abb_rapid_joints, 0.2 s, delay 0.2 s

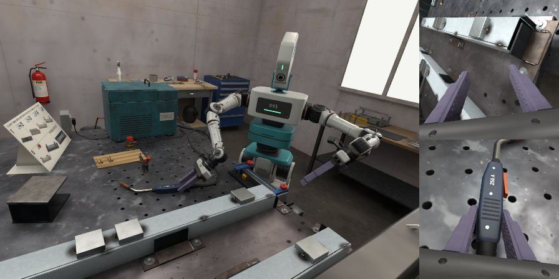R joints 85 12 -122 56 52 -69 113, 696 -275 22, 51 -55 -66, -73 -68 0, 39. L joints 76 61 -68 81 113 -49 90, 651 273 246, 58 -61 -54, -74 -12 -66, 66. Torso joints 395. Base. Camera 1548 254 719, -84 -39 -39, -45 89 10
T_ROB_R: MoveAbsJ [84.8,12.3,-122.5,56.3,52.1,-69.2,112.6], vmax, fine, tool0;
T_ROB_R: g_MoveTo 39.4;
T_ROB_L: MoveAbsJ [75.8,61.2,-68.1,81.3,113.4,-49.0,90.2], vmax, fine, tool0;
T_ROB_L: g_MoveTo 66.4;
Set_torso [395.3];
Set_base [0.0,0.0,0.0];

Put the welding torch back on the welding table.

T_ROB_R: MoveAbsJ [84.8,12.7,-122.4,56.8,52.0,-68.8,113.0], vmax, fine, tool0;
T_ROB_R: g_MoveTo 70.4;
